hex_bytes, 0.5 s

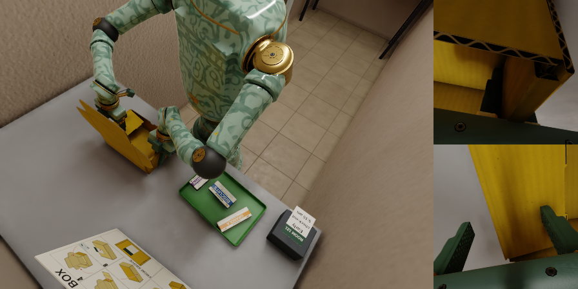R -336 788 589, -12 99 4, 81 12 -57, 80. L -154 854 465, -24 91 -34, 81 0 -58, 9. Base. Camera 876, 8 84 54, 100 -9 0

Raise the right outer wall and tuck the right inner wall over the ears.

82D84DAA56BC6548206E6800800800800800800EDE800800800
